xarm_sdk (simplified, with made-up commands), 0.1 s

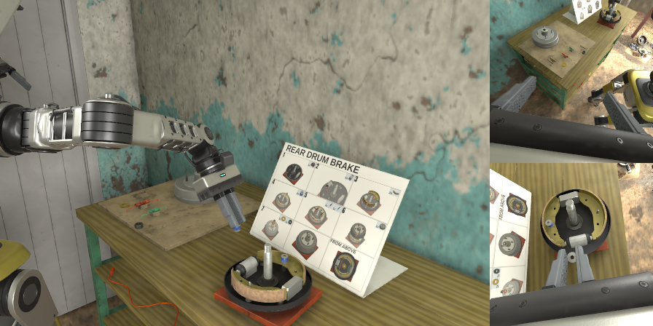R 84 -648 161, -28 -48 -83, -86 51 0, 15. L 411 123 389, -7 -77 -64, -98 16 -9, 110. Base. Camera -826 -841 631, 93 17 -34, 18 -98 -2
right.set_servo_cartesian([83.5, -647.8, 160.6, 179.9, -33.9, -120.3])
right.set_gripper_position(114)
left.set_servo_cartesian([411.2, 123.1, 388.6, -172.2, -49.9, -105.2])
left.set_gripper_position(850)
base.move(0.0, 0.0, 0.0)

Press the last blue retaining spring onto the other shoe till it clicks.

right.set_servo_cartesian([40.6, -673.4, 160.1, 179.7, -34.1, -128.3])
right.set_gripper_position(4)
left.set_servo_cartesian([411.1, 123.1, 388.8, -172.2, -49.9, -105.2])
